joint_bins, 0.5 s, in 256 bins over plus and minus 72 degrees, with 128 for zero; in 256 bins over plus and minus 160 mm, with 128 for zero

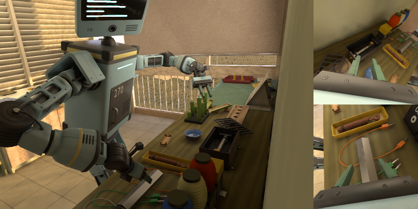R joints 42 86 -71 123 -85 30 -55, 289 -303 68, 16 57 -81, 96 -28 0, 73. L joints 98 65 -92 108 -70 38 -34, 509 216 268, 35 -68 -64, -89 -45 -1, 32. Torso joints 493. Base. Camera 591 -940 609, -30 90 -32, 95 30 -6

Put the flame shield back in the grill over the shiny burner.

123 120 125 118 127 123 123 169 128 128 128 128 128 128 128 74 128 128 128 128
